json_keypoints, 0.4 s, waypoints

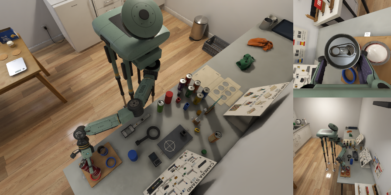R 493 -737 133, 66 -36 -66, -74 -15 -66, 51. Base. Camera 792 -505 1167, -39 31 -87, 64 77 -1
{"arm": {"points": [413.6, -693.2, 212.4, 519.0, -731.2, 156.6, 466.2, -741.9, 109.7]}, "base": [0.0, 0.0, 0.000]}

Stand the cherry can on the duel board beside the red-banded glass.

{"arm": {"points": [453.5, -688.3, 218.2, 536.3, -736.4, 138.4, 475.7, -748.4, 111.3]}, "base": [-0.2, -0.1, 0.000]}
